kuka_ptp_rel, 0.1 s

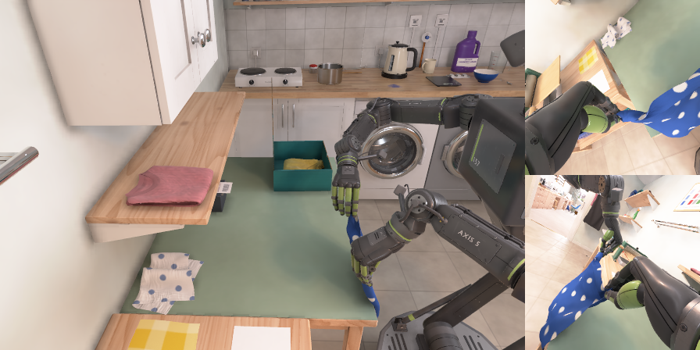R joints 74 41 -86 103 122 -28 -45, 446 24 1010, 1 51 -86, 18 85 50, 0, tips 15 40 124, 21 51 126, 4 48 125, -13 46 122, -28 49 109. L joints 79 65 -80 125 57 -77 63, 448 246 999, -7 1 -100, -100 -1 7, 0, tips 15 -42 124, 22 -53 126, 5 -44 124, -12 -47 122, -28 -49 110. Torso joints 459. Base. Camera 648 851 1625, 6 -86 -51, -100 -5 -3

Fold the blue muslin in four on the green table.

R: PTP_REL {A1 -0.67, A2 -0.89, A3 1.16, A4 -2.24, A5 0.76, A6 -1.45, A7 -1.44}
L: PTP_REL {A1 -0.12, A2 -0.94, A3 0.01, A4 -1.74, A5 -0.06, A6 0.44, A7 -0.72}
